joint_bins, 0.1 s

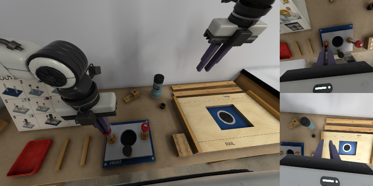R joints 124 59 -99 103 103 -98 49, 465 -310 300, 21 -2 -98, -9 -100 0, 24. L joints 117 34 -103 130 109 -79 92, 303 105 173, 0 0 -100, 1 -100 0, 9. Torso joints 384. Base. Head -6 47. Camera 149 -8 513, 68 -7 -73, -10 -99 0

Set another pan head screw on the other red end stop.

128 128 128 128 128 128 128 47 129 128 129 128 129 127 128 1 128 128 128 128 128 128
